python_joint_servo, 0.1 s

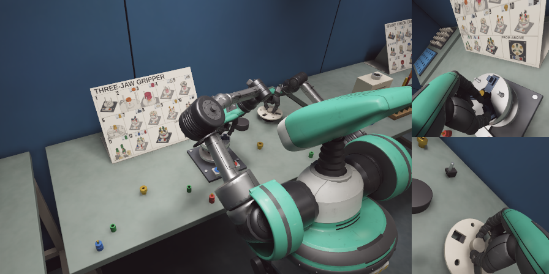R joints 66 40 -25 84 48 -83 6, 664 -300 52, 0 0 -100, 98 17 0, 11, tips 15 28 124, 17 64 125, 6 44 68, -10 40 60, -21 40 55. L joints 139 11 -113 93 97 -103 131, 517 46 133, 1 2 -100, -48 -88 -2, 10, tips 15 -29 125, 15 -65 125, 6 -43 74, -10 -40 66, -22 -39 59. Torso joints 163. Base. Camera -258 560 840, 69 -38 -62, -47 -88 2
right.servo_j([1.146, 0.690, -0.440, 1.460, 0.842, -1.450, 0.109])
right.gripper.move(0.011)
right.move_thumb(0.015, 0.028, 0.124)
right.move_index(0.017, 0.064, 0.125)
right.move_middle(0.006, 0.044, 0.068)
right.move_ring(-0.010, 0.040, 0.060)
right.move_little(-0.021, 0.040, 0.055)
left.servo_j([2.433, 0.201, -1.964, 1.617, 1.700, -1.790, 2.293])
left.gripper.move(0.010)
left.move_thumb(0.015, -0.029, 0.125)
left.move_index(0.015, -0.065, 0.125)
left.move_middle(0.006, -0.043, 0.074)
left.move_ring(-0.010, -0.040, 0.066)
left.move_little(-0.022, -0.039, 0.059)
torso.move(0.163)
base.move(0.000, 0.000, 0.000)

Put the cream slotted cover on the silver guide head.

right.servo_j([1.148, 0.690, -0.441, 1.462, 0.841, -1.452, 0.111])
right.gripper.move(0.000)
right.move_thumb(0.017, 0.052, 0.116)
right.move_index(0.019, 0.043, 0.117)
right.move_middle(0.006, 0.044, 0.065)
right.move_ring(-0.010, 0.041, 0.058)
right.move_little(-0.020, 0.041, 0.054)
left.servo_j([2.482, 0.286, -1.955, 1.691, 1.678, -1.774, 2.203])
left.gripper.move(0.022)
left.move_thumb(0.015, -0.020, 0.125)
left.move_index(0.015, -0.073, 0.125)
left.move_middle(0.006, -0.043, 0.073)
left.move_little(-0.022, -0.039, 0.060)
